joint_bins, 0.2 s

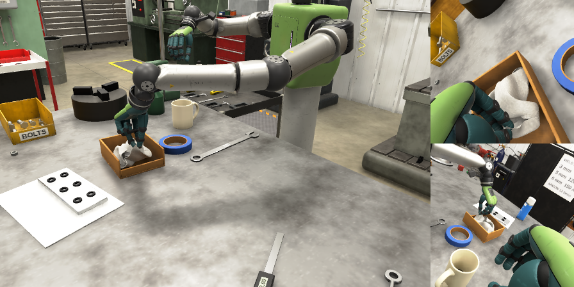R joints 71 63 -60 124 85 -49 20, 477 -119 1136, 8 37 -93, 70 64 32, 25, tips 15 27 124, 21 66 125, 4 67 126, -13 67 121, -28 70 110. L joints 78 29 -69 42 94 -72 -59, 719 267 977, 1 16 -99, -42 90 14, 0, tips 14 -41 124, 22 -51 125, 4 -53 125, -10 -42 60, -21 -41 54. Camera 799 1168 1398, -30 -85 -43, -94 33 1

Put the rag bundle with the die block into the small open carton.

128 128 128 128 128 128 128 65 128 128 128 128 128 128 128 128 128 128 128 128 128 128 128 134 115 122 114 117 131 134 0 128 126 127 128 129 127 128 129 127 128 128 128 128 128 128
